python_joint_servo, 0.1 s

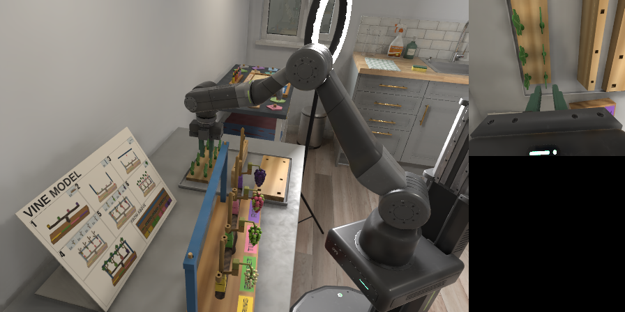R joints 46 51 56 0 73 77, 453 -503 120, 0 0 -100, -84 54 0, 22. Torso joints 408. Base. Camera 742 434 692, -34 -79 -51, -93 37 4
arm.servo_j([0.806, 0.891, 0.975, 0.004, 1.275, 1.340])
arm.gripper.move(0.022)
torso.move(0.408)
base.move(0.000, 0.000, 0.000)

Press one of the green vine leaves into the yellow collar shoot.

arm.servo_j([0.806, 0.915, 0.978, 0.004, 1.244, 1.358])
